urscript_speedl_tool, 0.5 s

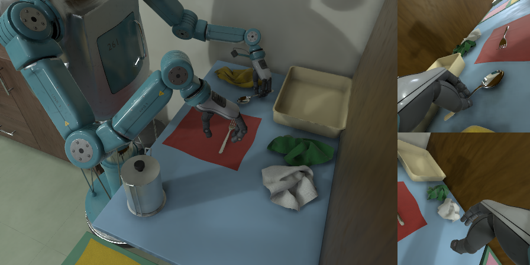R 58 550 559, 0 100 0, 99 0 -11, 49, tips 15 15 124, 21 79 125, 4 79 125. L 247 764 1018, -4 99 -13, -51 9 86, 8, tips 15 -36 125, 21 -59 125, 4 -58 125. Base. Camera 1582, 0 70 72, 100 0 0

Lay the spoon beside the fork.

speedl(in_tool([0.000, 0.000, 0.000, 0.00, 0.00, 0.00]), a=5) # right
rq_move(125) # right
set_thumb([0.000, 0.000, 0.000]) # right
set_index([0.000, 0.000, 0.000]) # right
set_middle([0.000, 0.000, 0.000]) # right
speedl(in_tool([0.000, 0.000, 0.000, 0.00, 0.00, 0.00]), a=5) # left
rq_move(255) # left
set_thumb([0.002, -0.028, -0.010]) # left
set_index([-0.002, 0.015, -0.007]) # left
set_middle([0.000, 0.008, -0.004]) # left
set_base([0.000, 0.000, 0.000])
